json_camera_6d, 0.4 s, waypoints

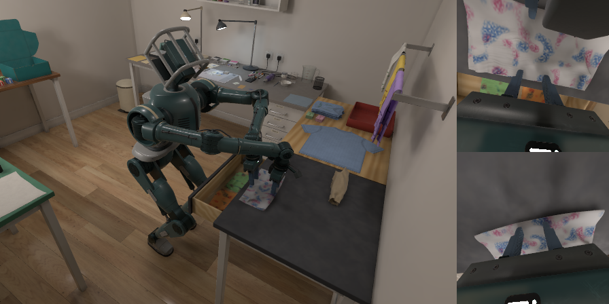R 213 164 1205, -8 81 58, -48 48 -74, 40. L 121 130 1247, 9 86 49, -48 47 -74, 40. Base. Camera 1592, 6 -82 -57
{"right": {"position": [0.213, 0.164, 1.205], "rotation": [0.873, 0.340, -0.349, -0.480, 0.477, -0.736], "gripper": 0.040}, "left": {"position": [0.121, 0.130, 1.247], "rotation": [0.872, 0.169, -0.458, -0.480, 0.474, -0.738], "gripper": 0.040}, "base": [0.000, 0.000, 0.000]}

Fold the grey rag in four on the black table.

{"right": {"position": [0.213, 0.174, 1.211], "rotation": [0.872, 0.340, -0.351, -0.481, 0.476, -0.736], "gripper": 0.040}, "left": {"position": [0.121, 0.140, 1.251], "rotation": [0.873, 0.170, -0.458, -0.480, 0.471, -0.740], "gripper": 0.040}, "base": [0.000, 0.000, 0.000]}
